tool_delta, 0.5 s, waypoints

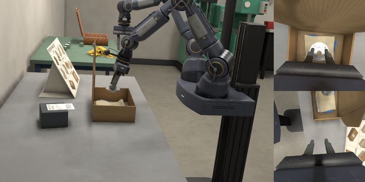R -53 313 1858, 2 99 -14, -99 0 -14, 36. L -82 456 1600, -30 95 -5, -15 1 99, 35. Base. Camera 1392, 2 28 96, 100 -8 0

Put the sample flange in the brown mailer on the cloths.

R491502496500500501500 L499509499499500502490 B500500500
